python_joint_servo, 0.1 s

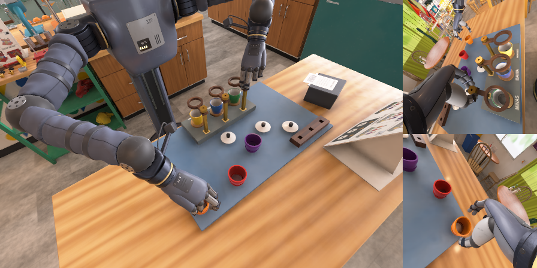R joints 83 41 -87 74 83 -50 3, 685 -209 94, 0 0 -100, 86 50 0, 71, tips 15 4 124, 24 90 126, 6 90 125, -10 41 66, -21 39 60. L joints 101 61 -100 116 95 -51 0, 490 172 166, 0 1 -100, -58 81 1, 18, tips 16 -29 124, 24 -63 125, 7 -62 125, -10 -42 56, -22 -42 51. Torso joints 701. Base. Camera 860 -269 589, -54 32 -78, 61 78 -10
right.servo_j([1.441, 0.710, -1.515, 1.283, 1.448, -0.870, 0.061])
right.gripper.move(0.071)
right.move_thumb(0.015, 0.004, 0.124)
right.move_index(0.024, 0.090, 0.126)
right.move_middle(0.006, 0.090, 0.125)
right.move_ring(-0.010, 0.041, 0.066)
right.move_little(-0.021, 0.039, 0.060)
left.servo_j([1.771, 1.064, -1.745, 2.020, 1.661, -0.893, -0.006])
left.gripper.move(0.018)
left.move_thumb(0.016, -0.029, 0.124)
left.move_index(0.024, -0.063, 0.125)
left.move_middle(0.007, -0.062, 0.125)
left.move_ring(-0.010, -0.042, 0.056)
left.move_little(-0.022, -0.042, 0.051)
torso.move(0.701)
base.move(0.000, 0.000, 0.000)

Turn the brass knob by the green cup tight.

right.servo_j([1.438, 0.710, -1.516, 1.282, 1.447, -0.868, 0.060])
right.move_index(0.024, 0.090, 0.125)
right.move_ring(-0.010, 0.041, 0.065)
right.move_little(-0.021, 0.039, 0.059)
left.servo_j([1.642, 1.019, -1.600, 1.869, 1.932, -1.027, -0.553])
left.gripper.move(0.003)
left.move_thumb(0.016, -0.044, 0.120)
left.move_index(0.023, -0.056, 0.123)
left.move_middle(0.006, -0.055, 0.123)
left.move_ring(-0.011, -0.042, 0.056)
left.move_little(-0.021, -0.041, 0.052)
torso.move(0.702)
